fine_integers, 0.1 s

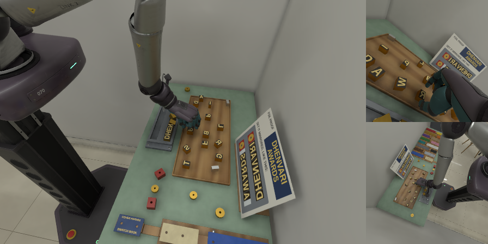R 469 202 47, 14 -2 -99, 99 2 14, 22, tips 15 22 125, 15 73 126, 7 44 68, -10 41 60, -22 40 54. Base. Camera 546 -294 610, -14 67 -73, 98 22 1
46899,20243,4673,21229,21605,1242,2162,1480,2199,12462,1502,7346,12594,669,4376,6807,-961,4128,6044,-2208,4005,5435,0,0,0

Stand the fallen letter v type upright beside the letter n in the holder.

46046,20532,6616,20626,21022,-568,2193,1492,2129,12483,1507,7253,12495,669,4326,7254,-961,4128,6244,-2119,3981,5696,5,4,0
